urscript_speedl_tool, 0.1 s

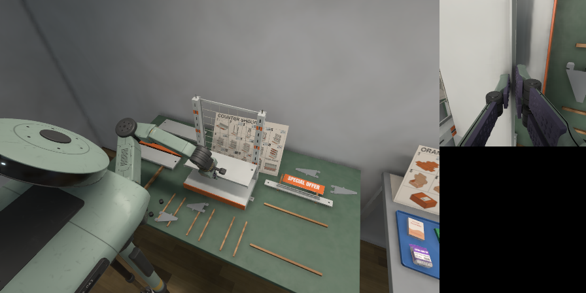R -50 877 687, 17 92 36, -37 39 -84, 7. Base. Camera 1796, -2 70 71, 100 2 0

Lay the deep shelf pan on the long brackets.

speedl(in_tool([0.000, 0.000, 0.000, -0.04, 0.05, -0.03]), a=5)
rq_move(208)
set_base([0.000, 0.000, 0.00])
